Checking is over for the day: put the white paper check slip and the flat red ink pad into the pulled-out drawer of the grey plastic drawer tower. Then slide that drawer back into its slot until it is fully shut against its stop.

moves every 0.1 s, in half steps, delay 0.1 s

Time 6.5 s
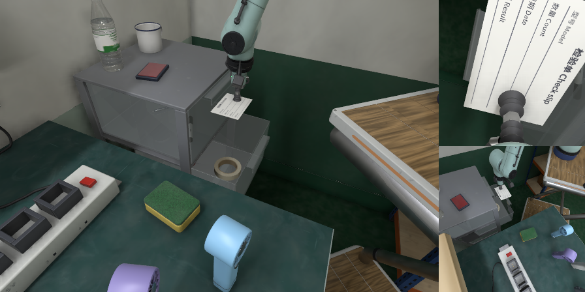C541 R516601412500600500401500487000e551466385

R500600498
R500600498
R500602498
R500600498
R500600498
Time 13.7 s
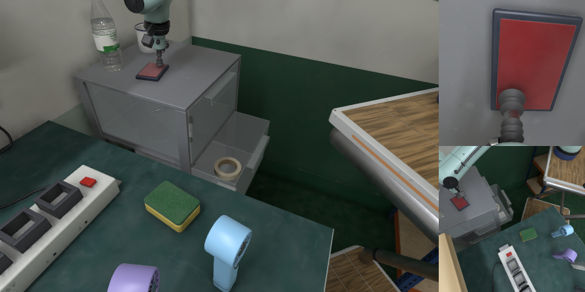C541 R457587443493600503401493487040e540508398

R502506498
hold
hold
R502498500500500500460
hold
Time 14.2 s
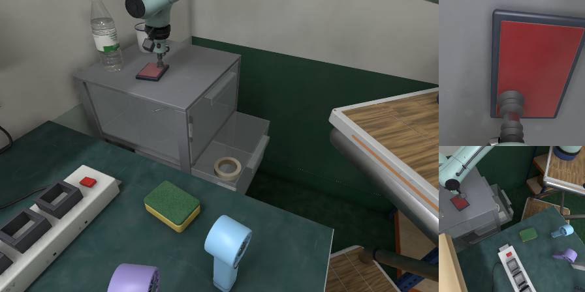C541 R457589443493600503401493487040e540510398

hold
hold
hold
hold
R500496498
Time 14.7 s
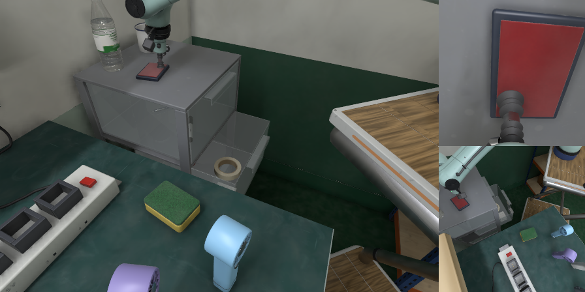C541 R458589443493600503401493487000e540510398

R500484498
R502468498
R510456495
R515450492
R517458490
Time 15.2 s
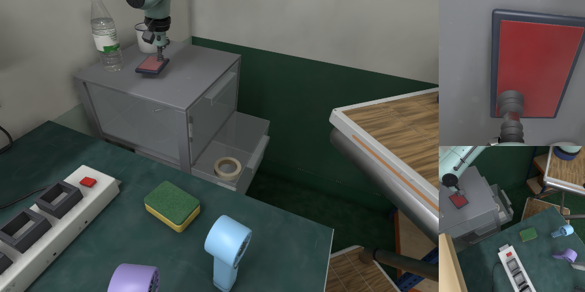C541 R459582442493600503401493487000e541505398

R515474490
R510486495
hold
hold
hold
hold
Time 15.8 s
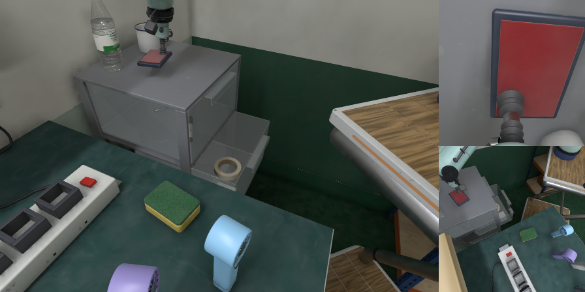C541 R461578441493600503401493487000e542495397

hold
R502500500
hold
R500498500
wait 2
R519498488
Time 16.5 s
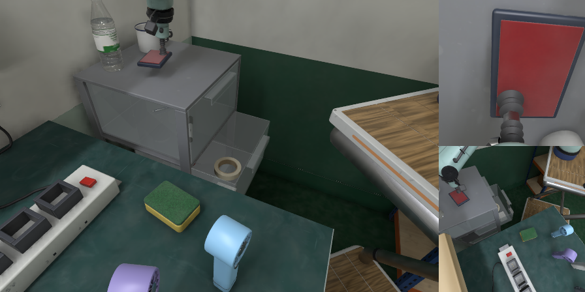C541 R461578441493600503401493487000e542496397

R540496478
R563494467498500498500
R582496458
R592494453498500496500
R593494450
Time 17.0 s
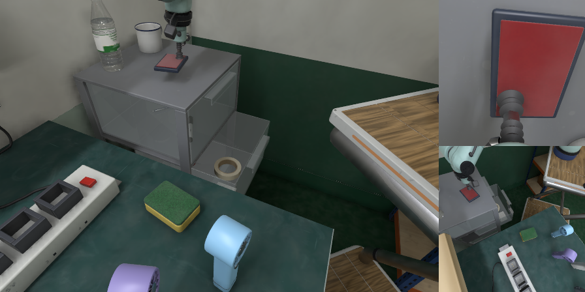C541 R479578432494600502401494487000e549474393

R595496450500500496500
R595496450500500496500
R595496450498500496500
R593500448498500496500
R590518453497500494500
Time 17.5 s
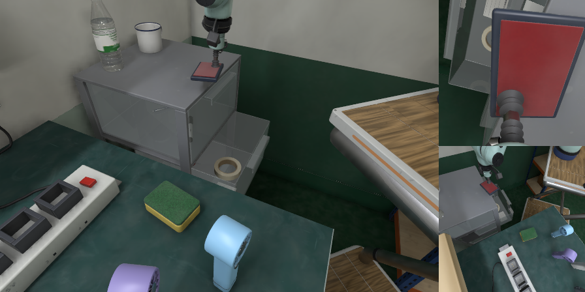C541 R503577420497600501401497487000e557459386

R582540458
R559566468
R534588480500500498500
R513600491
R502604496
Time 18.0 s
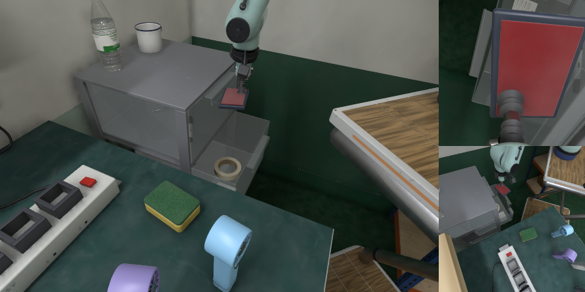C541 R519595411500600500401500487000e555460383

R496604500
R496604500
R496602500
R496602500
R496602500
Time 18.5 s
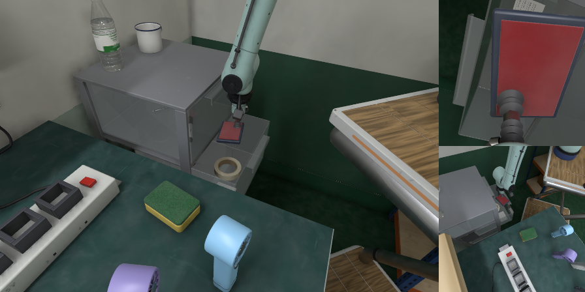C541 R517624412500600500401500487000e542485386

R494604501
R494604501
R494602501
R494602503
R492602503
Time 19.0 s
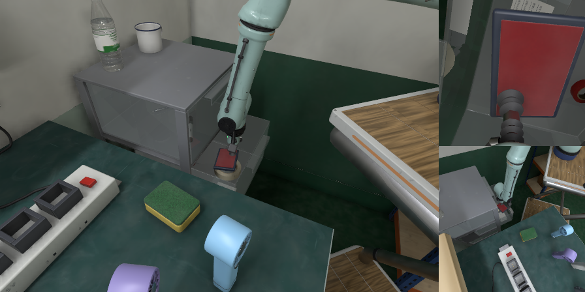C541 R516654412500600500401500487000e536513388

R490602503500500502500e507606511
R488602505
R490602505
R490598505
R494584503
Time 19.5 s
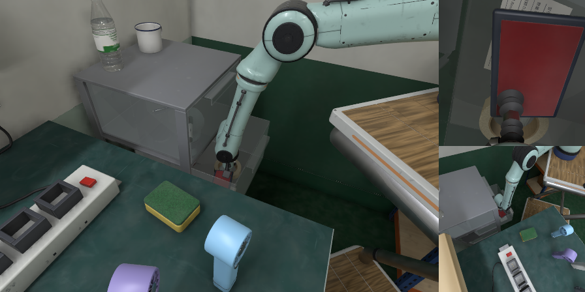C541 R513683413500600500401500487000e538543390

R498566500
R498546500
R500528500
hold
hold
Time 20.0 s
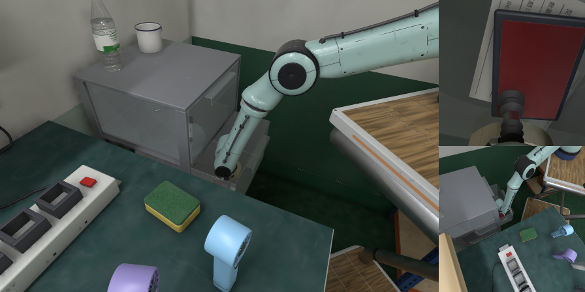C541 R512697414499600500401499487000e544562389

R502504498500500498530
hold
hold
hold
R502500500
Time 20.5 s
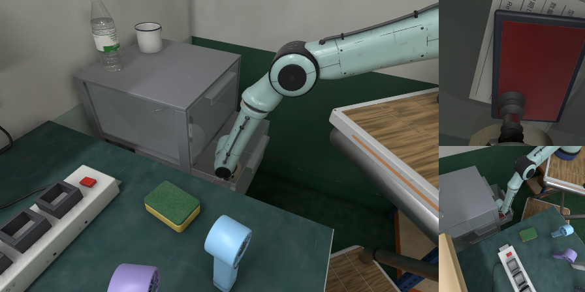C541 R512697414500600500401500487040e545563389

hold
R502496500
R502478500
R502454500
R502426500500500502500
R504404502500500504500
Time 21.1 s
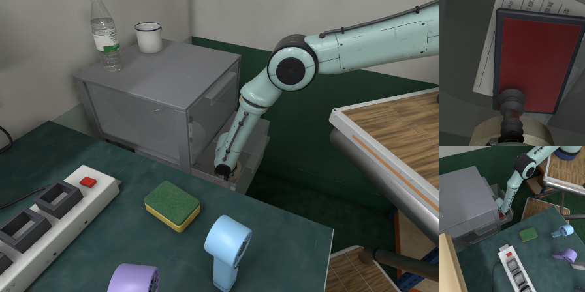C541 R512693414500600500401500487040e543557389

R509394507503500506500
R513390511505500506500
R517390512505500508500
R521390512505500512500
R530394515508500517500
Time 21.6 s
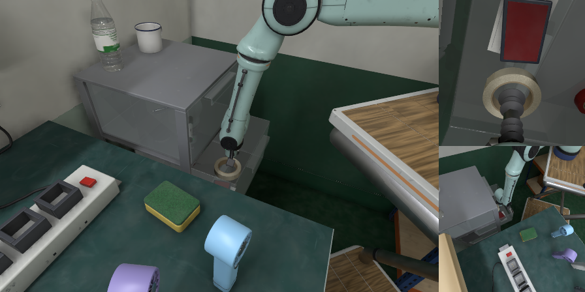C541 R515665416493600503401494487040e536526390

R538400516510500523500
R552416517513500527500e513420507
R568436515515500531500e513446513
R580464512515500533500
R586488511517502532500
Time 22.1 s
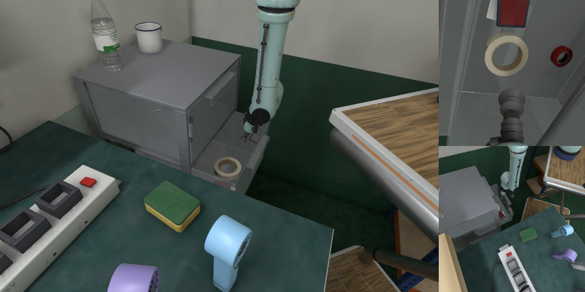C541 R527641420471595513405473485040e539502393

R591502509518500534500
R591510507516500535500e514572555
R579528504516500535500
R561546504515500533500
R534562503515500531500
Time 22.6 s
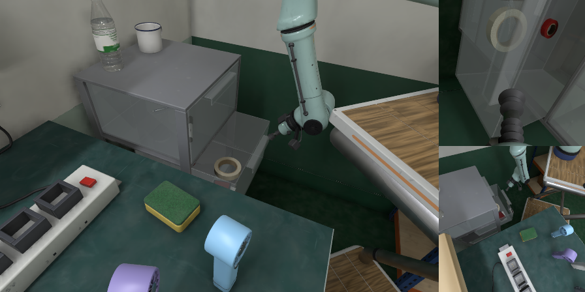C541 R550642423444578527417447479040e543516406

R508568503513500527500e520616514
R483548510508500515500
R463522516
R458506518
R456500521
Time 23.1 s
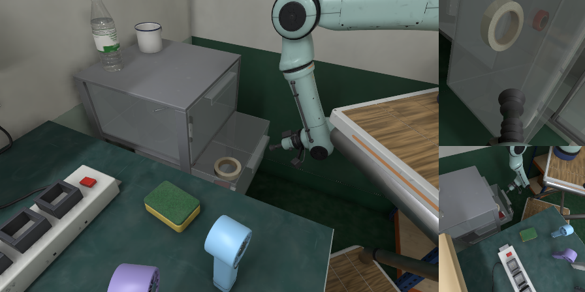C541 R551656426431564533428435474040e547538411

R443496528
R429498533e493478493
R423498536e491482491
R421496538e493484493
R421494538e495486494
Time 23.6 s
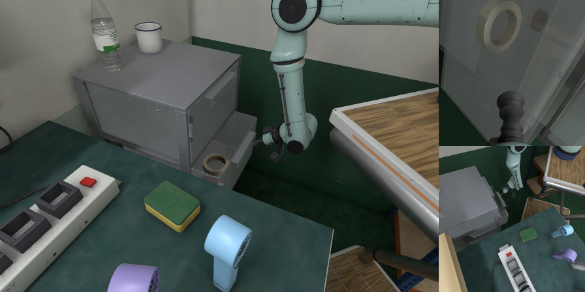C541 R534656433431564533428435474040e546534410

R427496534e495490494
R446496526
R463496516
R475496513
R481496508
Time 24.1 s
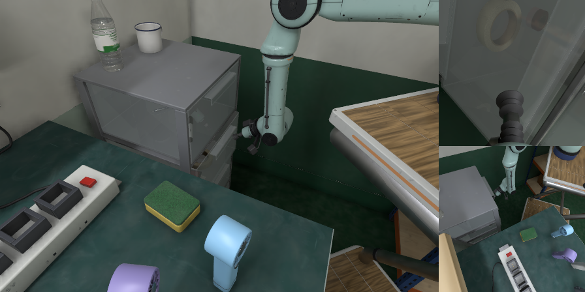C541 R518656441431564533428435474040e545532409

R485496508
R485496508
R490496505
hold
R498498500
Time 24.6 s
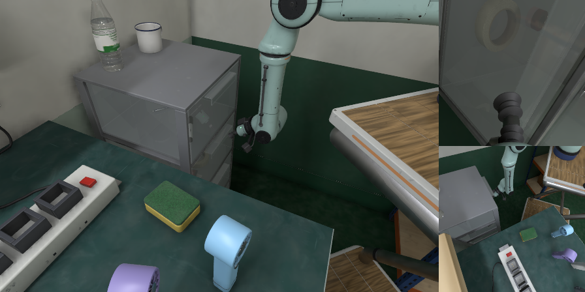C541 R514656443431564533428435474040e545532409

hold
R500498498
R511494493
R527490487
R546480479
R557468472e498474498
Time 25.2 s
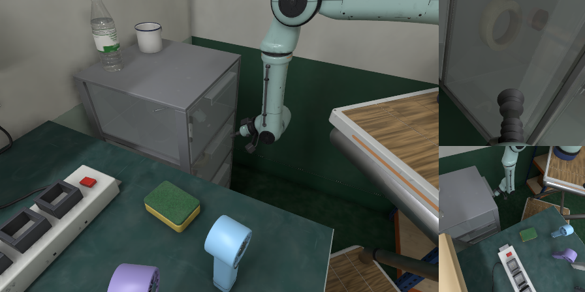C541 R518655441431564533428435474040e545531409

R557460470e496468496
R550458475e498468500
R538468482
R523478488
R511488493
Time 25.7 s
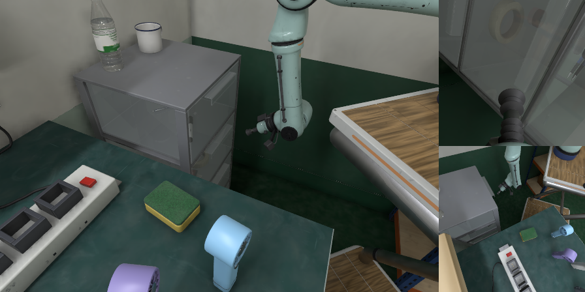C541 R531646435431564533428436474040e544523409

hold
hold
hold
hold
hold
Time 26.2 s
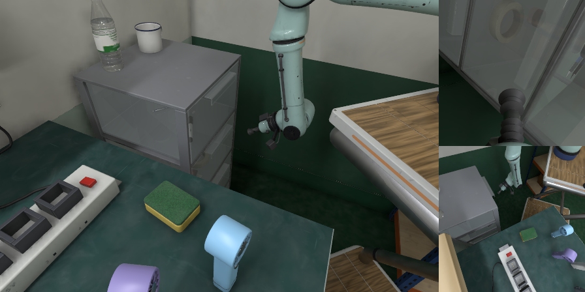C541 R532645434431564533428436474040e545522409

hold
hold
hold
hold
hold
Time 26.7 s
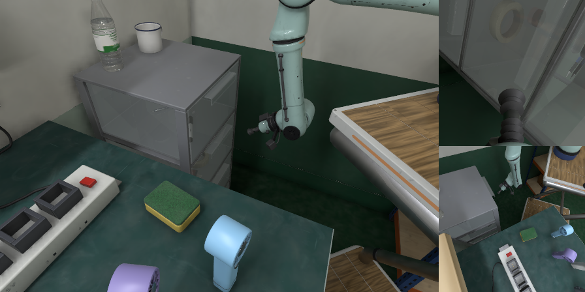C541 R532645434431564533428435474040e545522409

done
